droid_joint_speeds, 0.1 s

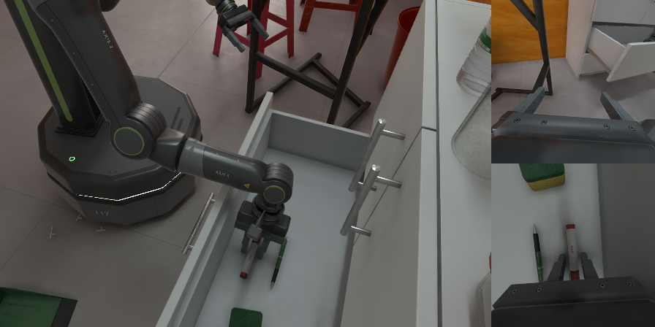R joints 22 20 58 5 -88 -83, 490 -428 16, -14 -24 -96, -98 19 9, 29. L joints -22 21 110 70 -40 124, 402 250 141, 72 -51 -46, -56 -83 4, 110. Torso joints 387. Camera 489 -826 800, -5 64 -76, 99 13 5

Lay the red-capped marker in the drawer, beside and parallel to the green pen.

[-0.01, 0.01, 0.08, 0.01, -0.07, 0.00, 0.73, 0.00, 0.00, 0.00, 0.00, 0.00, 0.00, 0.00, 0.001]
